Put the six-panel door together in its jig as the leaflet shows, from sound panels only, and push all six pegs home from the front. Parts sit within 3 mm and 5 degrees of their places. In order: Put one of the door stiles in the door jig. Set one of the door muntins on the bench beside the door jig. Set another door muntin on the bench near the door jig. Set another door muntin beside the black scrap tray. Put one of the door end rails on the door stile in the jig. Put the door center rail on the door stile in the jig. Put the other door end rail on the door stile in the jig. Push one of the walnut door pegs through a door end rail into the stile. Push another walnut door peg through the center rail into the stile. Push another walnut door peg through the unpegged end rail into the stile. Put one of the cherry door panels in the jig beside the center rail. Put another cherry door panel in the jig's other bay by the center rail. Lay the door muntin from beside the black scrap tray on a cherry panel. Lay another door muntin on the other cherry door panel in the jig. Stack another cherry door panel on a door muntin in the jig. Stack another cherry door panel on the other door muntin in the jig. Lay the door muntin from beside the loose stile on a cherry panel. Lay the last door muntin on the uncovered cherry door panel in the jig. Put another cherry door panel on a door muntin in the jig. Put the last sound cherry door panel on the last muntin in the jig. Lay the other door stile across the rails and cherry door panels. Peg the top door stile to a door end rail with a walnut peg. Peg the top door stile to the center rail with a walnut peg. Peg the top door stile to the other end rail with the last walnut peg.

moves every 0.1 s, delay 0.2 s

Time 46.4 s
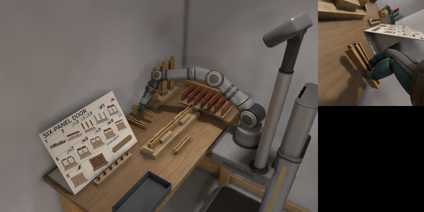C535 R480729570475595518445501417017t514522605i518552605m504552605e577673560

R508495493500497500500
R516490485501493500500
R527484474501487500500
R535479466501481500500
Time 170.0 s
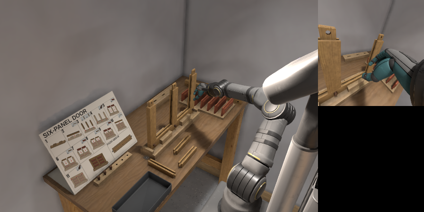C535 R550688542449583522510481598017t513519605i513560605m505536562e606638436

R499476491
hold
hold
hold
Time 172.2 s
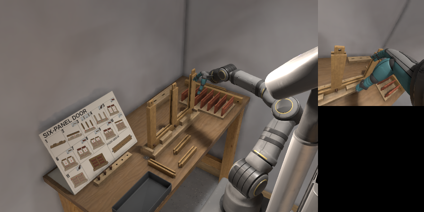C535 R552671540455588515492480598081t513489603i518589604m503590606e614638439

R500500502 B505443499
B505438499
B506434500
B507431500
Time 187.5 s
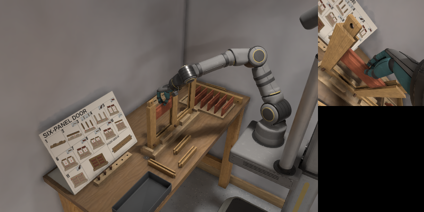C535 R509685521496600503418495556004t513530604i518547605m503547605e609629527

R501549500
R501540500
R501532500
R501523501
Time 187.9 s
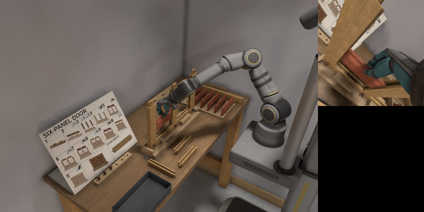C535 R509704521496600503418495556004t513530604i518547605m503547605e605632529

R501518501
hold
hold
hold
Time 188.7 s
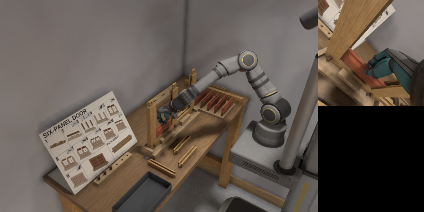C535 R509714521496600503417495556004t513531604i518547605m503547605e601635529

R500497501t499500500i499500500m501500500
R500489501t500499500i500501500m500501500
R500479501i501501500
R497466503t500499500i501502500m499502500e509493500
R493457507t500498500i500503500m500503500e509494501
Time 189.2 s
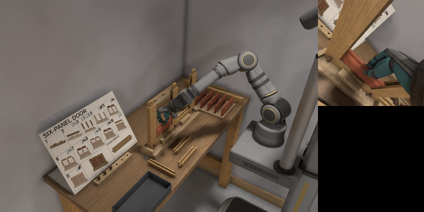C535 R509714521496600503417495556006t512529605i517548605m504547605e602634529

R488449517t500493500i500508500m500509500e508497503
R485446528e505500505
R484447541i500505500e503504510
R485453552m500502500e501508513
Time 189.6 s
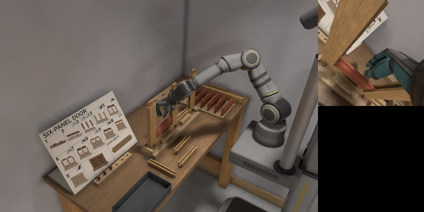C535 R507702523496600503418495556012t512527604i518551605m503551605e604632529

R490463562500501500500e501511517
R494472569
R500481573499501500500
R505488575
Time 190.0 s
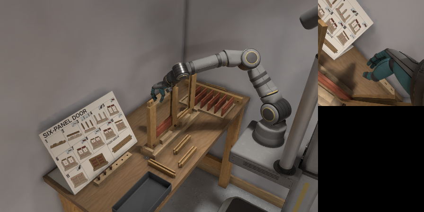C535 R503688534497600503417496556021t512522604i518556605m503557605e605634533

R510494576
R513499575500501499500
R517504574e506519522
R521508573e508521523
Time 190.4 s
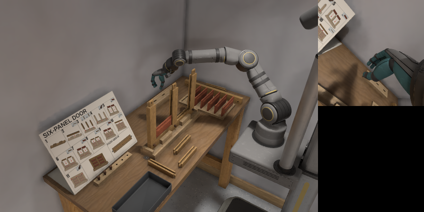C535 R503682557497600502418496557021t512522604i518556605m503557605e606639539

R526512572
R529515570
R533518567500501500500
R536520564499501499500
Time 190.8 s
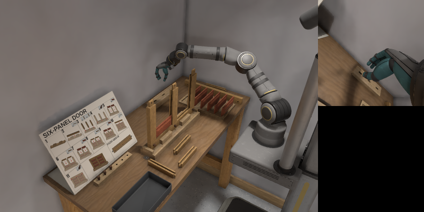C535 R508683579498600502418497557021t512522604i518556605m503557605e608645546

R540522561
R544524557e522519521
R548526553
R552528548
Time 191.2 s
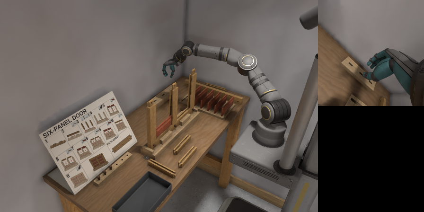C535 R520690602499600501419498558021t512522604i518556605m503557605e612650552

R555531541500501499500
R558533534
R560536524
R561539516
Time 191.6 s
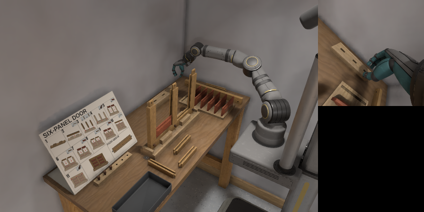C535 R536699618499600501419499558021t512522604i518556605m503557605e622655558

R554542506e547506504
R544543500
R529539497499500499500
R516532497
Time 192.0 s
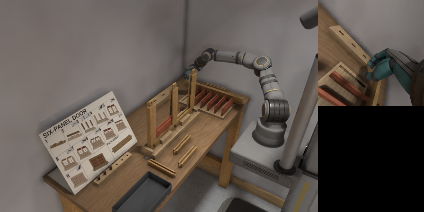C535 R552709624500600501419499559021t512522604i518556605m503557605e637656560

R507521498
hold
hold
hold
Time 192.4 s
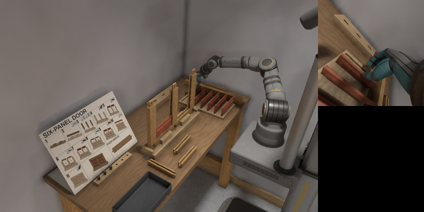C535 R561721623500600500419500559021t512522604i518556605m503557605e643659561

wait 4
R499500499
hold
hold
hold
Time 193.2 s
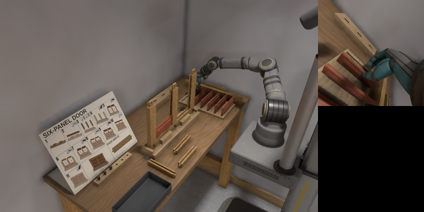C535 R561722623500600500419500559021t512522604i518556605m503557605e643659561

hold
R500507500
R501514500
R500520500
R500520500
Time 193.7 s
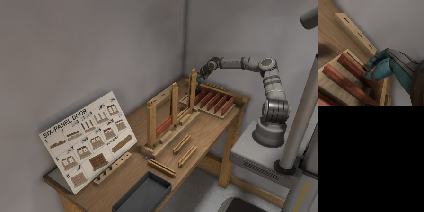C535 R561723623500600500419500559021t512522604i518556605m503557605e643659561

R500515500
hold
hold
hold
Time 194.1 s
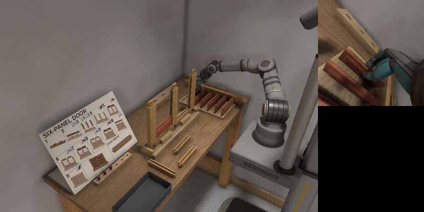C535 R561729623500600500419500559021t512522604i518556605m503557605e642661561

hold
Rt501506500i500494500m500495500
Rt501508500i500493500m500492500
Ri500493500m500492500
Ri499494500m500494500
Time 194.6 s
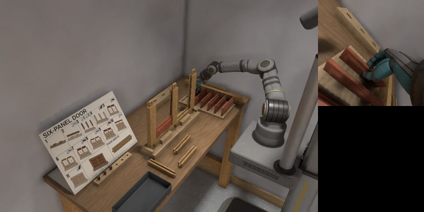C535 R562729623500600500419500559021t512522604i518556605m503557605e642661561

Rt500502500
Rt500502500
Rt500503500i500498499m500497499
Rt500505500i500497499m500496499
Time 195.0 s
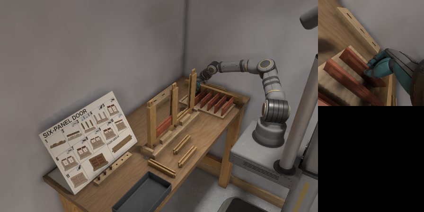C535 R562729623500600500419500559006t513529605i518548606m503548606e642661561

Rt499506499i501497498m501496498
Rt499507498i501497498m501496498
Rt499508497i501497498
Rt499508496i500497499
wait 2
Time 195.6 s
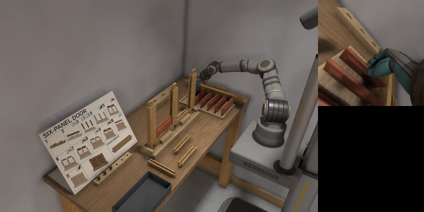C535 R562729623500600500419500559004t513530605i519547605m504547605e642661561

R500492500
R500484500
R500474500e504492497
R500469499e504490496
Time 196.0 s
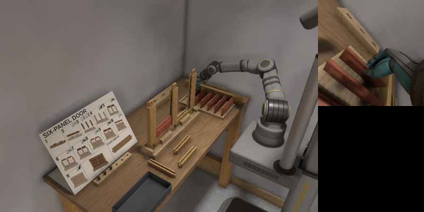C535 R562729623500600500419500559004t513530604i519547605m504547605e642661561

R500470499e504491496
R500474500
R500483500
hold
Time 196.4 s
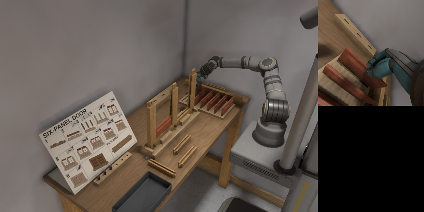C535 R562721623500600500419500559004t513530604i519547605m504547605e643658560

hold
hold
hold
R497491494
